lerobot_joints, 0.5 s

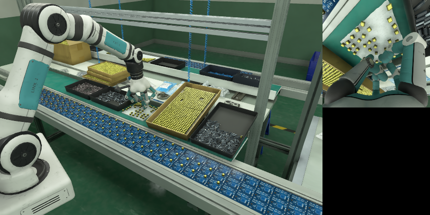R joints -20 27 96 -6 52 6, 614 178 32, 11 -4 -99, 95 29 10, 30, tips 0 28 100, 26 -9 109, 8 11 147, -16 21 108, -14 -4 147. Torso joints 471. Base. Camera 77 -656 565, 54 69 -49, 78 -62 -2
{"j1.pos": -19.6, "j2.pos": 26.9, "j3.pos": 95.5, "j4.pos": -5.5, "j5.pos": 52.2, "j6.pos": 6.2, "grip.pos": 19, "thumb_x.pos": 0.0, "thumb_y.pos": 28.0, "thumb_z.pos": 100.4, "index_x.pos": 26.1, "index_y.pos": -8.6, "index_z.pos": 109.0, "middle_x.pos": 8.1, "middle_y.pos": 11.0, "middle_z.pos": 146.8, "ring_x.pos": -16.2, "ring_y.pos": 21.4, "ring_z.pos": 107.8, "little_x.pos": -13.8, "little_y.pos": -4.1, "little_z.pos": 146.8, "t1.pos": 471.1, "forward.pos": 0.0, "left.pos": 0.0, "turn_left.pos": 0.0}

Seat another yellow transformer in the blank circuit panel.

{"j1.pos": -19.6, "j2.pos": 27.7, "j3.pos": 96.1, "j4.pos": -5.6, "j5.pos": 50.8, "j6.pos": 6.2, "grip.pos": 18, "thumb_x.pos": 0.0, "thumb_y.pos": 27.1, "thumb_z.pos": 100.2, "index_x.pos": 26.0, "index_y.pos": -8.7, "index_z.pos": 109.2, "middle_x.pos": 8.3, "middle_y.pos": 11.0, "middle_z.pos": 146.8, "ring_x.pos": -16.2, "ring_y.pos": 21.5, "ring_z.pos": 107.8, "little_x.pos": -13.9, "little_y.pos": -4.1, "little_z.pos": 146.8, "t1.pos": 471.1, "forward.pos": 0.0, "left.pos": 0.1, "turn_left.pos": 0.0}
